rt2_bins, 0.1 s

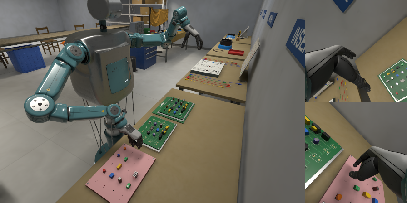R 419 -267 60, 6 1 -100, 100 -2 6, 9, tips 15 30 124, 15 64 125, 6 43 73. L 471 349 448, 0 0 -100, -100 0 0, 96, tips 15 12 123, 21 -106 124, 4 -106 125. Base. Camera 754 -714 682, -40 75 -53, 88 48 1

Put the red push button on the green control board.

0 121 111 128 127 128 128 231 128 128 128 128 128 128 128 128 128 128 128 128 128 128 128 0 128 128 128 128 128 128 128 128 128 128 128 128
